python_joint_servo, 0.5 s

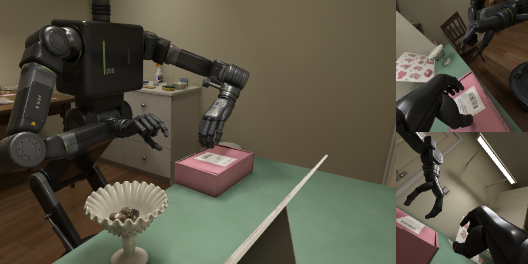R joints 22 36 -88 129 102 95 -94, 348 -106 915, 87 -10 -47, 47 -5 88, 24, tips 15 19 124, 15 74 126, 7 43 74, -10 40 66, -22 39 60. L joints 71 29 -74 91 95 -66 -41, 452 17 901, 0 -1 -100, 8 100 -1, 62, tips 14 -9 125, 21 -84 126, 4 -87 125, -12 -85 122, -27 -86 110. Torso joints 298. Base. Camera 883 -808 1209, -48 83 -29, 86 51 3
right.servo_j([0.386, 0.624, -1.532, 2.249, 1.784, 1.664, -1.646])
right.gripper.move(0.024)
right.move_thumb(0.015, 0.019, 0.124)
right.move_index(0.015, 0.074, 0.126)
right.move_middle(0.007, 0.043, 0.074)
right.move_ring(-0.010, 0.040, 0.066)
right.move_little(-0.022, 0.039, 0.060)
left.servo_j([1.231, 0.513, -1.286, 1.582, 1.654, -1.145, -0.719])
left.gripper.move(0.062)
left.move_thumb(0.014, -0.009, 0.125)
left.move_index(0.021, -0.084, 0.126)
left.move_middle(0.004, -0.087, 0.125)
left.move_ring(-0.012, -0.085, 0.122)
left.move_little(-0.027, -0.086, 0.110)
torso.move(0.298)
base.move(0.000, 0.000, 0.000)

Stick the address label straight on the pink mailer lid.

right.servo_j([0.386, 0.624, -1.532, 2.250, 1.784, 1.664, -1.648])
right.gripper.move(0.025)
right.move_thumb(0.015, 0.019, 0.125)
right.move_little(-0.021, 0.039, 0.060)
left.servo_j([1.172, 0.836, -1.162, 1.696, 1.789, -1.091, -0.768])
left.gripper.move(0.061)
left.move_thumb(0.015, -0.009, 0.125)
left.move_middle(0.004, -0.084, 0.125)
left.move_little(-0.027, -0.087, 0.110)
